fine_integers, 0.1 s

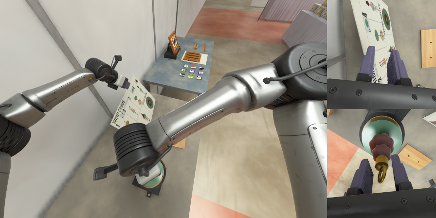R 305 39 367, 0 0 -100, 91 40 0, 35. L 725 161 353, 46 -30 -84, -54 -84 0, 25. Base. Camera 234 -7 749, 60 -6 -79, -9 -100 0
30455,3874,36665,-17141,-26303,38,3464,72540,16052,35291,27496,-8097,8159,2456,0,0,0

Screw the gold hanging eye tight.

30460,3870,36795,-10303,-29668,43,3464,72541,16045,35277,27494,-8096,8159,2456,2,0,0
